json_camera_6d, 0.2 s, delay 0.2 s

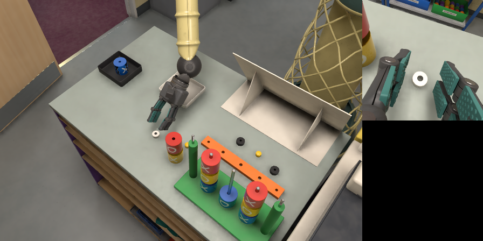R -80 5 1187, -47 85 24, -75 -53 40, 44. Camera 1045, -3 -57 -82
{"arm": {"position": [-0.080, 0.005, 1.187], "rotation": [-0.462, -0.008, -0.887, -0.752, -0.527, 0.396], "gripper": 0.044}}

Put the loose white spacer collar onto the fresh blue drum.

{"arm": {"position": [-0.085, 0.008, 1.194], "rotation": [-0.463, -0.008, -0.886, -0.751, -0.527, 0.397], "gripper": 0.044}}
